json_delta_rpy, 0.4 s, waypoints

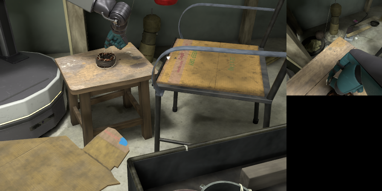R 479 291 416, -58 -27 -77, 0 94 -33, 0, tips 18 43 120, 21 54 120, 5 29 74, -8 26 70, -17 29 63. Camera 1339 -636 939, -50 69 -53, 81 58 -1

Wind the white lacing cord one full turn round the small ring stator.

{"arm": {"position": {"x": 4.2, "y": 7.9, "z": -20.0}, "rotation": {"roll": -0.5, "pitch": -0.3, "yaw": 1.5}, "thumb": {"thumb_x": 1.1, "thumb_y": 7.5, "thumb_z": -3.1}, "index": {"index_x": -0.2, "index_y": -8.6, "index_z": -3.5}, "middle": {"middle_x": 0.1, "middle_y": -0.3, "middle_z": 0.8}, "ring": {"ring_x": -0.3, "ring_y": -0.1, "ring_z": -1.9}, "little": {"little_x": 0.9, "little_y": 0.3, "little_z": 1.0}}}
